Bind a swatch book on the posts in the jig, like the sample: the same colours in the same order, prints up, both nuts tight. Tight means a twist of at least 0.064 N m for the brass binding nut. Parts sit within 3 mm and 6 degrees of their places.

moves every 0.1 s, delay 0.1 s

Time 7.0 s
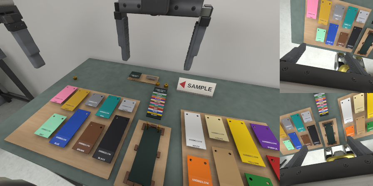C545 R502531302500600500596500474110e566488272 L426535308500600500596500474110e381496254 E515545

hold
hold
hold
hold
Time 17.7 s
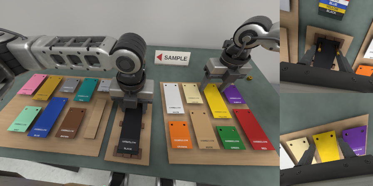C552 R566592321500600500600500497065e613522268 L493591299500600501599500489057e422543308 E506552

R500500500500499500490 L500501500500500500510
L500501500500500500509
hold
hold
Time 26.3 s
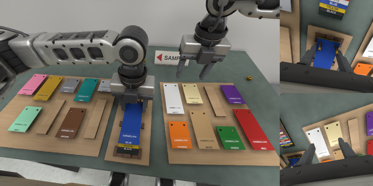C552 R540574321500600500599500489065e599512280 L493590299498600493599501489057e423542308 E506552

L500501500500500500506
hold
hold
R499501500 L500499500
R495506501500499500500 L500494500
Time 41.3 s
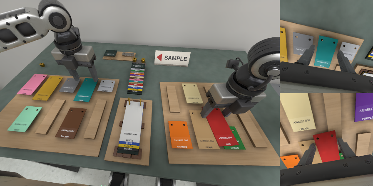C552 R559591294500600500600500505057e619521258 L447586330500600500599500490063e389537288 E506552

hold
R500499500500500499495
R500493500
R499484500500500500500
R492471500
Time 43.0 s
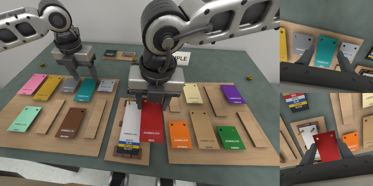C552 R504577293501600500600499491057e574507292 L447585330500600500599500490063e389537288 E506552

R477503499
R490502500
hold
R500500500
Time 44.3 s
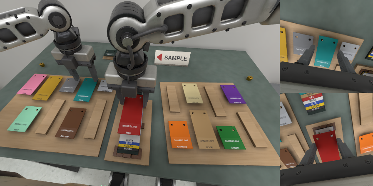C552 R493580299500600501599500488057e564510295 L447585330500600500599500490063e389537288 E506552

R500516500
R500520500
R500519500
R500513500
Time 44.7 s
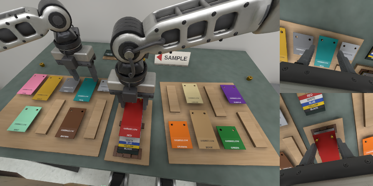C552 R493586299500600501599500488057e563513296 L447585330500600500599500490063e389537288 E506552

R499506500500500501510
R500502500500500500508
hold
hold
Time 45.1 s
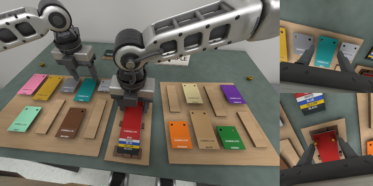C552 R493590299500600501599500488065e563515297 L447585330500600500599500490063e389537288 E506552

R500498500
R500492500e501492498
R502484500
R509474499
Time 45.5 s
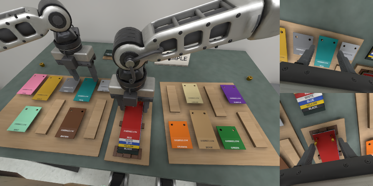C552 R493588299500600501599500488065e563513296 L447585330500600500599500490063e389537288 E506552

R520469497
R535479495500498500500
R547493493500497500500
R553500492499497500500
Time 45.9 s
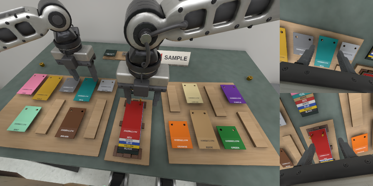C552 R502577298500600501599500489065e573507293 L447585330500600500599500490063e389537288 E506552

R554502492e551501475
R553505492500498499500
R552508493500497499500
R549513493499497499500
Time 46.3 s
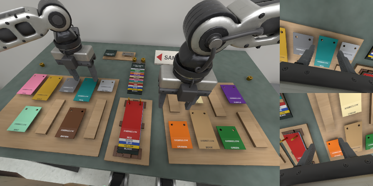C552 R526578294499600501600501493065e596509282 L447585330500600500599500490063e389537288 E506552

R544516493499498499500
R533514495500498499500
R521510497
R509505499
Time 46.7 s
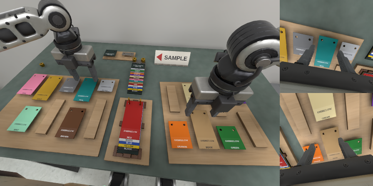C552 R544584291500600500600500497065e611515268 L447585330500600500599500490063e388537288 E506552

hold
R500500501500500500500
hold
R500500500
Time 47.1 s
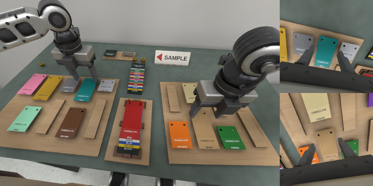C552 R547585291500600500600500497065e613516266 L447585330500600500599500490063e389537288 E506552

R500501500
R500508500e498499502
R500515500
R500515500
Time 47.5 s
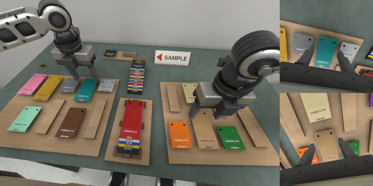C552 R547588291500600500600500497065e613516267 L447585330500600500599500490063e389537288 E506552

R500511500
R500506500
hold
R500501500
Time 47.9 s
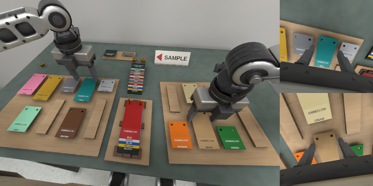C552 R547592291500600500600500497065e613518268 L447585330500600500599500490063e389537288 E506552

R500500500500500500489
hold
hold
hold
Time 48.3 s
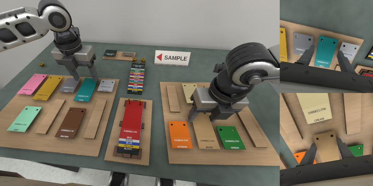C552 R547592291500600500600500497057e613519268 L447585330500600500599500490063e389537288 E506552

R500499500
R500492500500500500495
R499483500
R492471500
R484464500500501500500
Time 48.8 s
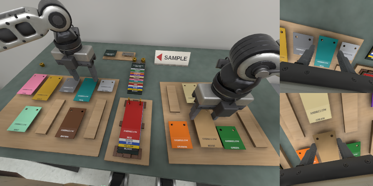C552 R546587291500600500600500497057e613517267 L447585330500600500599500490063e389537288 E506552

R468472501500502500500
R454486502499502500500e461482535
R446496502499502500500e453484538
R445499502500503501500
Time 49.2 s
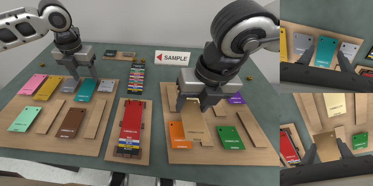C552 R531577292501600500600499494057e602509276 L447585330500600500599500490063e389537288 E506552

R446501501501503501500
R446502501
R448503502500502501500
R452505502e452500514
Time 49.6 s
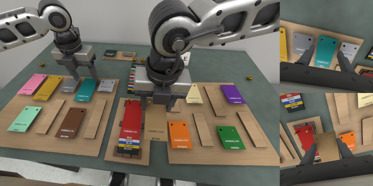C552 R507577292501600500600499491057e580506290 L447585330500600500599500490063e389537288 E506552

R464505501500502500500e463501509
R477503501e477502505
R490502501e491501502
hold
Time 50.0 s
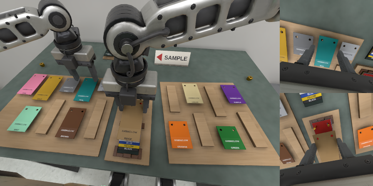C552 R493579293501600500599499488057e563507295 L447585330500600500599500490063e389537288 E506552

hold
hold
R501500508
R502500515
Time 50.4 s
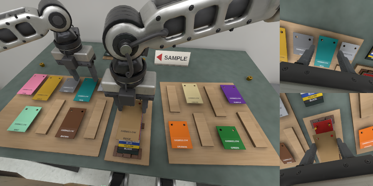C552 R493579293500600500599500489057e563507295 L447585330500600500599500490063e389537288 E506552

R502501515
R501502510
R501504505
R500506501 L500501500
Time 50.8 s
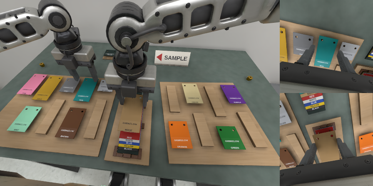C552 R493580299501600500599499488057e563508295 L447585330500600500599500490063e389537288 E506552

R500510500 L500508500
R500514500 L500516499
R500517500 L500515499
R500518499 L500510500
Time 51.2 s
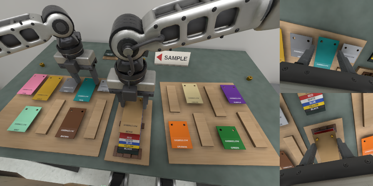C552 R493585299501600500599499489057e563511296 L447590330500600500599500490063e389539288 E506552

R500512500500499501500 L500506500
R500506500
R500502500500500500500
R500500500
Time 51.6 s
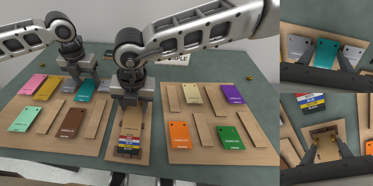C552 R493589299500600500599500489057e563514297 L447592330500600500599500490063e388540288 E506552

hold
R500500500500500500510 L500500500500500500491
R500500500500500500509
hold
hold
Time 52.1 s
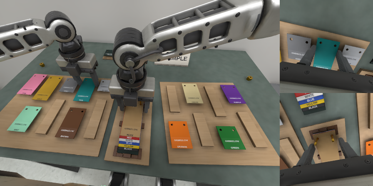C552 R493589299500600500599500489066e563514297 L447592330500600500599500490057e388540288 E506552

R500499500 L500499500
R500493500 L500493500500500500495
R501485501 L501485500
R506476503 L503473498
R513470505 L509466493
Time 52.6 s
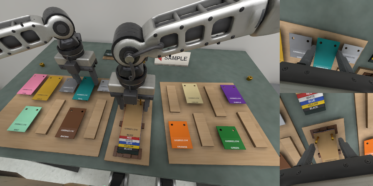C552 R494585299500600500599500489066e565511296 L448587330500600500599500490057e389538288 E506552

R528479511500499500500 L521472484
R540492517500498500500e537496489 L532483475
R546499520500498500500 L538493470
R545500520500498500500 L538498469e519498517
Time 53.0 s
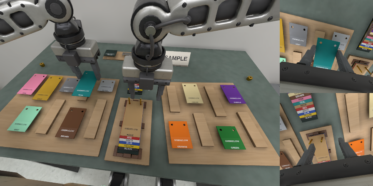C552 R505577304500600500600500491066e575508292 L456577323500600501599500490057e392535292 E506552

R545502519 L538500469
R546503519500498499500 L539500469
R545506520e530505484 L539501468499501500500
R544510520500498500500 L538502469
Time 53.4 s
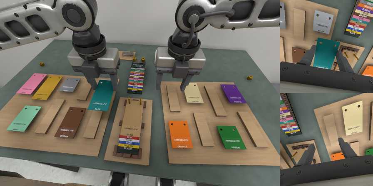C552 R525577312500600500600500494066e591511285 L473576309500600501599500490057e402534300 E506552

R541513518500498500500 L537504471
R536515516 L534505473
R526513511500499499500 L524504480
R516508507 L515503488
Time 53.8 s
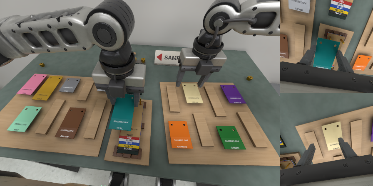C552 R543583320499600499600500496066e601515279 L489578296500600500599500489057e419536308 E506552

R507504504 L507502495
R502501501501500500500
R500500500 L500500500
hold
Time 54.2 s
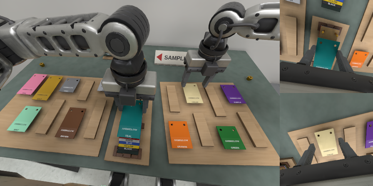C552 R548585322500600500600500497066e603517278 L493579293500600500599500489057e423536309 E506552

L500500501
L500500508500501500500
L501500515501501500500
L501500515
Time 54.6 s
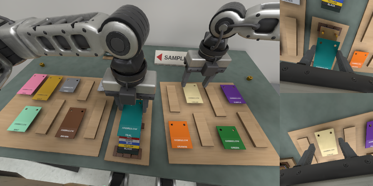C552 R548585322500600500600500497066e603517278 L493579294500600500599500488057e423536309 E506552

L500501510
L500503505
L500506501
L500510500
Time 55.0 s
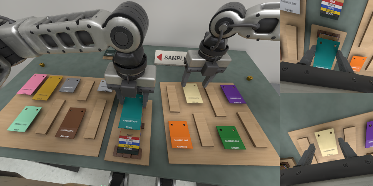C552 R548585322500600500600500497066e603517278 L493580299500600501599500488057e423537309 E506552

L500514500
L500517500
L500517500
L500512500
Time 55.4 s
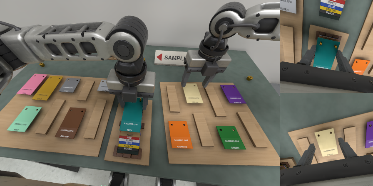C552 R548585322500600500600500497066e603517278 L493585299500600501599500488057e422540308 E506552

L500505500500500500510
L500501500500500500507
hold
hold
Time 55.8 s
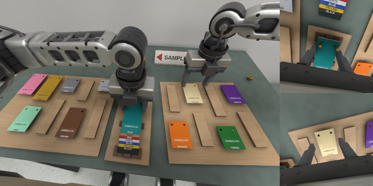C552 R548585322500600500600500497066e603517278 L493588299500600501599500488057e422541308 E506552

hold
hold
L500499500
L500493500
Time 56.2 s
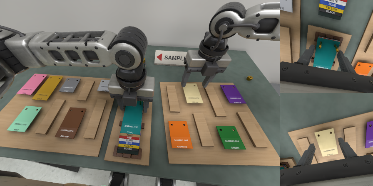C552 R548585322500600500600500497066e603517278 L493588299500600501599500488064e422541308 E506552

L499485501
L492476503
L481471507
L467481512
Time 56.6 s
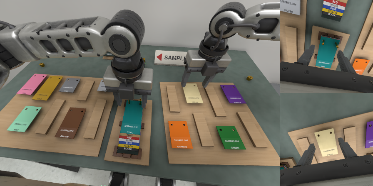C552 R548585322500600500600500497066e603517278 L491580300500600501599500488064e421538308 E506552

L456494516
L451500518
L451500518
L452500517
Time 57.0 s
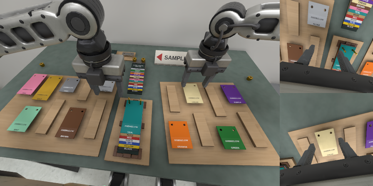C552 R548585322500600500600500497066e603517278 L471577307500600501599500488064e403536300 E506552

L452500518e464494469
L451500518
L451500518
L452500518
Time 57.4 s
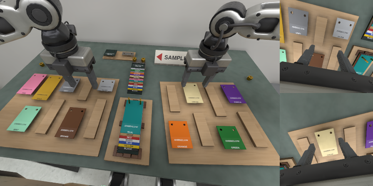C552 R548585322500600500600500497066e603517278 L450577315500600500599500488064e387534287 E506552

L452500518500499500500
L452500518
L451500518
L451501518500500501500
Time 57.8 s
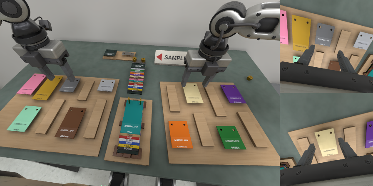C552 R548585322500600500600500497066e603517278 L429577323501600500599499489064e378533274 E506552

L452502518
L452505517
L453509517
L456513517
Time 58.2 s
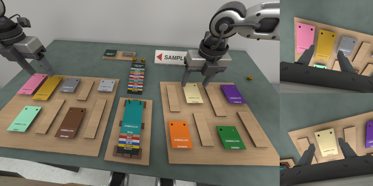C552 R548585322500600500600500497066e603517278 L407579331501600500599499489064e375533268 E506552

L460515515
L470513511e500499501
L482509507
L493504503
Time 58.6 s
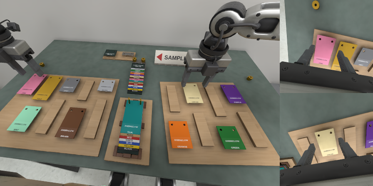C552 R548585322500600500600500497066e603517278 L391585337500600500599500489064e374534267 E506552

L498502501
hold
hold
hold
hold
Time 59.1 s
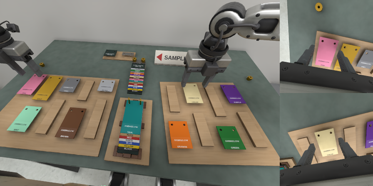C552 R548585322500600500600500497066e603517278 L391585337500600500599500489064e374534267 E506552

L501508498500499500500
L502516497
L501516497
L501511499
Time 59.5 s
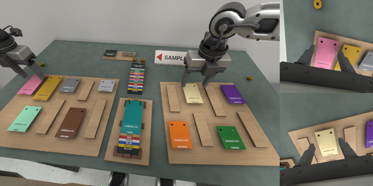C552 R548585322500600500600500497066e603517278 L391590337500600500599500490064e374534267 E506552

L501505500
L500502500
hold
hold
L500500500500500500490
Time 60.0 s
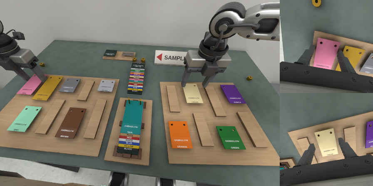C552 R548585322500600500600500497066e603517278 L391592336500600500599500490064e374535266 E506552

hold
hold
hold
L500499500
L500493500500500500495
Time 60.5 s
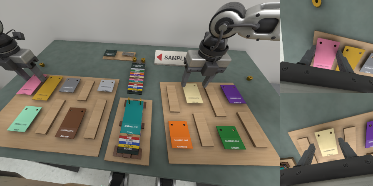C552 R548585322500600500600500497066e603517278 L391592336500600500599500490057e374535266 E506552

L501484500
L506471498
L514463494
L528472488
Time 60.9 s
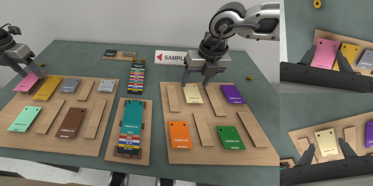C552 R548585322500600500600500497066e603517278 L392585336500600500599500490057e374534266 E506552

L541486483
L547495480
L548498479
L549500480e504500510
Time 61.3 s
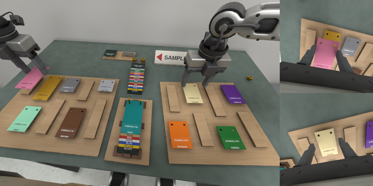C552 R548585322500600500600500497066e603517278 L411576328499600500599501490057e374533267 E506552

L549501480e506498514
L549500480
L548500480
L548500479
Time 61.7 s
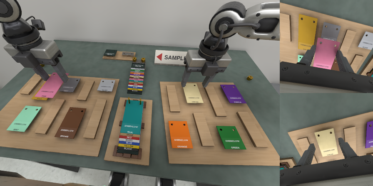C552 R548585322500600500600500497066e603517278 L430576320499600500599501490057e377532272 E506552

L549501479
L549500480
L548500480
L548500480
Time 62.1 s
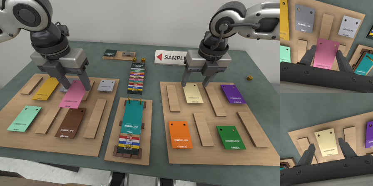C552 R548585322500600500600500497066e603517278 L454576310500600500599500490057e388534288 E506552

L548500480500501500500
L549501480
L548502480e544499529
L546503481e546498525
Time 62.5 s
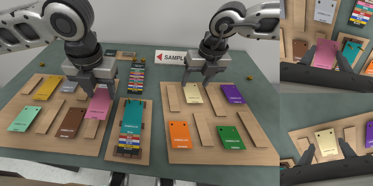C552 R548585322500600500600500497066e603517278 L472576302499600500599501489057e402535300 E506552

L543504482
L532504486
L520503491
L509502496
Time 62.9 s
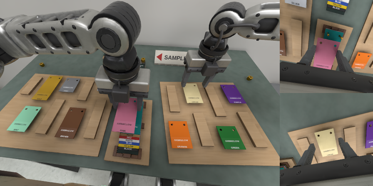C552 R547585322500600500600500497066e603517278 L490578294499600500599501489057e421535308 E506552

hold
hold
hold
L500500508499501499500
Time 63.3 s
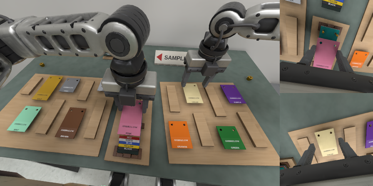C552 R548585322500600500600500497066e603517278 L493579293500600500599500489057e424536309 E506552

L501500516
L501501515
L501502510
L501503505
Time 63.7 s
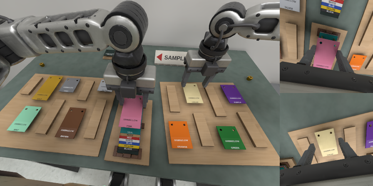C552 R548585322500600500600500497066e603517278 L493579298501600499599499488057e422536309 E506552

L500505502
L500509500
L500513500
L500516500
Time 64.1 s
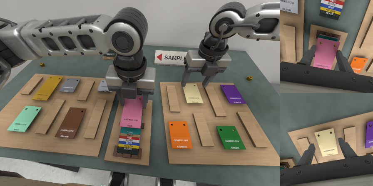C552 R548585322500600500600500497066e603517278 L493583299501600499599499488057e422538309 E506552

L500517500
L500511500
L500505500500500500510
L500502500500500500509
